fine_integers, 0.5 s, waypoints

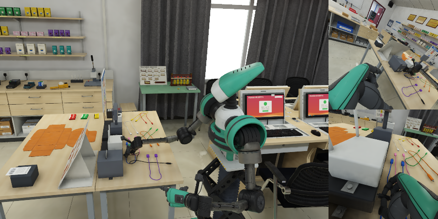R 610 -341 19, 44 -6 -90, -12 -99 1, 0, tips 15 35 106, 19 56 108, 6 45 62, -10 44 56, -22 42 50. L 396 288 217, -14 -90 -40, -99 15 1, 72, tips 15 12 123, 15 -106 124, 6 -44 74, -10 -40 67, -21 -39 60. Base. Camera 614 1160 934, -17 -92 -35, -98 17 3
61042,-34131,1938,30193,-1861,7025,16,1453,3536,10579,1853,5583,10820,636,4522,6178,-1013,4353,5561,-2189,4181,5034,39581,28838,21727,13756,-15930,8885,7200,1515,1228,12300,1544,-10556,12377,610,-4389,7412,-964,-4049,6658,-2146,-3887,5976,0,0,0

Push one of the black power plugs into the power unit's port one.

62462,-34257,2109,30066,-2713,7025,0,2164,6260,8567,2453,2989,8623,636,4524,6297,-1040,4302,5515,-2116,4099,5097,39704,28788,21686,13762,-15921,8869,7198,1508,1201,12308,1567,-10569,12420,612,-4388,7402,-967,-4063,6654,-2062,-3864,5915,10,-12,0
